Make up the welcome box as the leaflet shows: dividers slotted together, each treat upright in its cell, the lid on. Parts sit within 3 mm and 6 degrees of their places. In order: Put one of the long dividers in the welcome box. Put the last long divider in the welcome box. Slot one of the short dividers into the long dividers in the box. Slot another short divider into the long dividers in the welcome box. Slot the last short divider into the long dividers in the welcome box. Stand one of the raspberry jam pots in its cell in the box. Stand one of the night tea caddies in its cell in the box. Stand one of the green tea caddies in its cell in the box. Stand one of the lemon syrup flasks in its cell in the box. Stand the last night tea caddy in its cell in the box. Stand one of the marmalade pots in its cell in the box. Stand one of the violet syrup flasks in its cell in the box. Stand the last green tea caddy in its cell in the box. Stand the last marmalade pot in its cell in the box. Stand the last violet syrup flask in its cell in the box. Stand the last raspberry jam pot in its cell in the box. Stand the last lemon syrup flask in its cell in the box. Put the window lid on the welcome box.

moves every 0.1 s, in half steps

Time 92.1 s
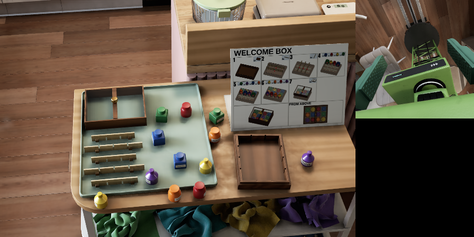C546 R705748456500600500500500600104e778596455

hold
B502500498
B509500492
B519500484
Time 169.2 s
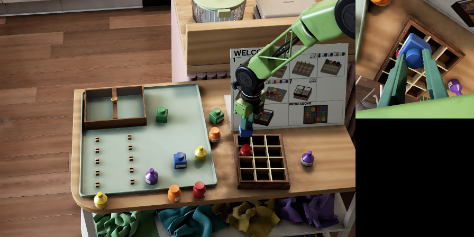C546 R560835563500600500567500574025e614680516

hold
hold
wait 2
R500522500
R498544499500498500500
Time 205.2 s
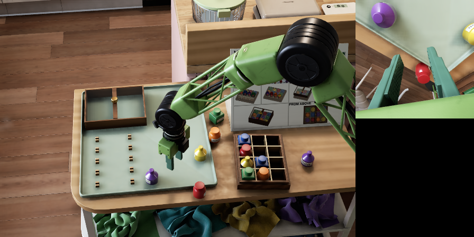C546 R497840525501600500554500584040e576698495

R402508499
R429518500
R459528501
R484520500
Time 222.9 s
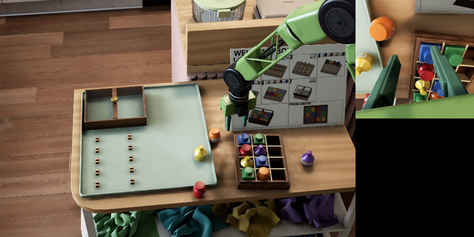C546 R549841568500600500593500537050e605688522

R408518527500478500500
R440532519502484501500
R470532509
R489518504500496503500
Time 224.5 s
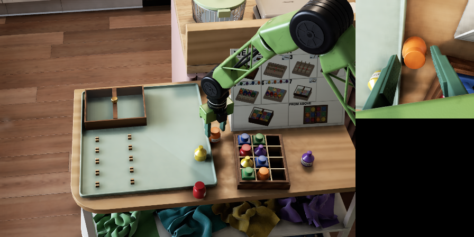C546 R535853572500600500587500549050e592700528

R500500500500500500460
R500500500500500500460
R500500500500500500466
hold
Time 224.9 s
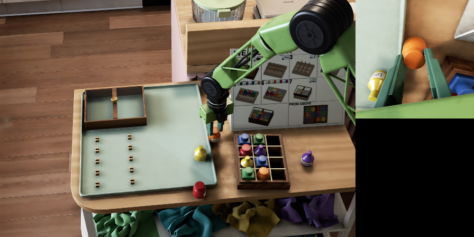C546 R535853572500600500587500549031e592700528

hold
hold
hold
R500468500
R503436500
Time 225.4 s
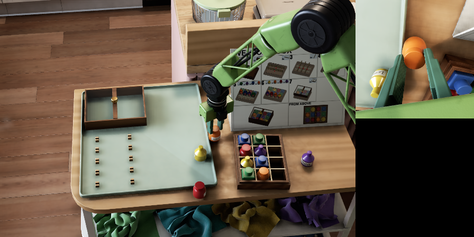C546 R535849572500600500587500549030e593699527

R517414491
R535418484
R561434474
R580456466
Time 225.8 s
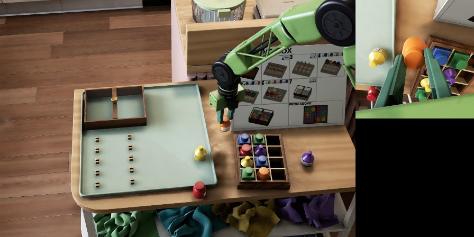C546 R544834568500600500587500549030e604687520

R591476462
R595488460
R596496458
R595500457
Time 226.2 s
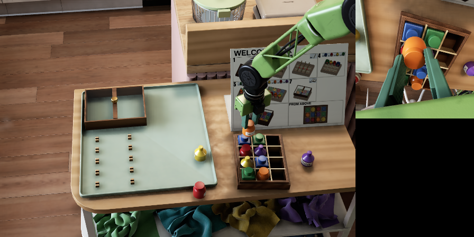C546 R565832559500600500587500549030e617677514

R593502459
R594506462
R579514468
R558518474
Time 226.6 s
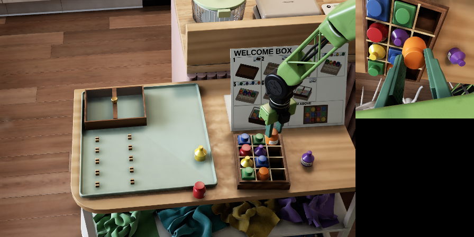C546 R583834551500600500587500549030e626672510

R531514486
hold
hold
hold
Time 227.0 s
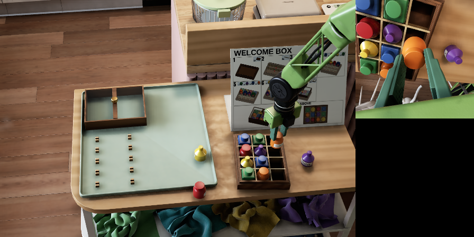C546 R585835550500600500587500549030e627672510

R499522502
R500544503
R498552503
R500542500
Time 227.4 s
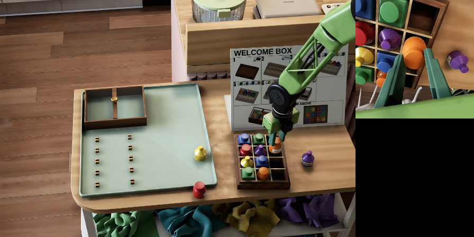C546 R585842551500600500587500549030e622676515

R501538498
R500536500
R500528500
R500522500
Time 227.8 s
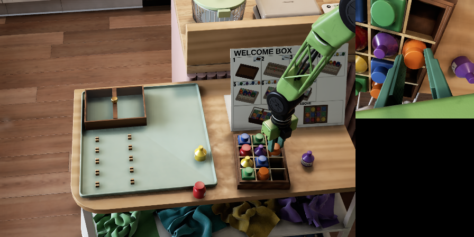C546 R585851551500600500587500549030e617680520

R500512500
R500504500500500500515
R500500500502500501509
R500500500
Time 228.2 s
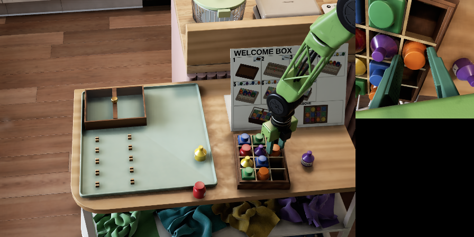C546 R585852551500600501587500549039e616681521

R501500498500500500500
hold
hold
hold
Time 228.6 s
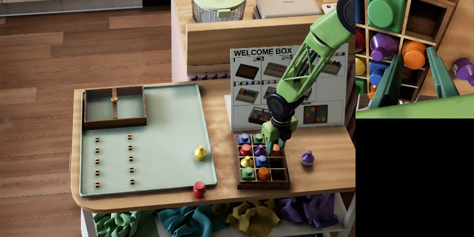C546 R585852551500600500587500549039e616681521

R503466500
R511436499500498500504
R549442490500492500500
R586478484500484500500
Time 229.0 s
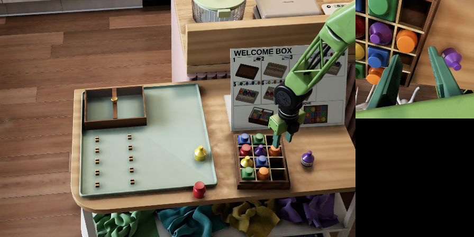C546 R592842549500600500585500552043e625674515

R608496478500480500497
R605500476500482500500
R576514484498486499500
R547526491498492499500
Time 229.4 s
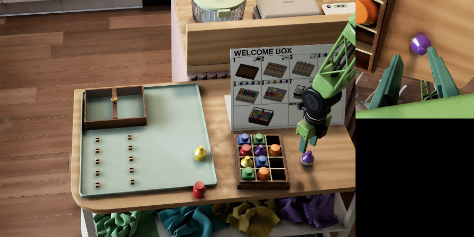C546 R611844545499600500578500562040e635671516

R521522496
hold
hold
hold
